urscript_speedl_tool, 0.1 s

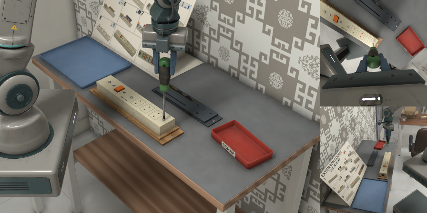R 3 727 1131, -1 100 0, 98 1 -18, 31. Base. Camera 951, -1 60 80, 100 1 0

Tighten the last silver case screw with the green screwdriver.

speedl(in_tool([-0.011, 0.000, 0.000, 0.01, -0.02, 2.16]), a=5)
rq_move(205)
set_base([0.000, 0.000, 0.00])
